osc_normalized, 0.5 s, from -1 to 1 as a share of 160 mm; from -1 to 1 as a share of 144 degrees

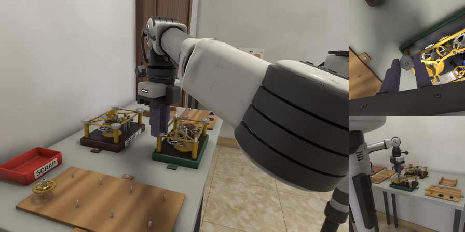R 638 40 83, 0 0 -100, -31 -95 0, 24. Base. Camera 470 513 294, 25 -91 -33, -96 -29 6

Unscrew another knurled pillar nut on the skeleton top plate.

[0.002, 0.004, 0.006, 0.000, 0.000, 0.166, 0.66, 0.000, 0.000, 0.000]
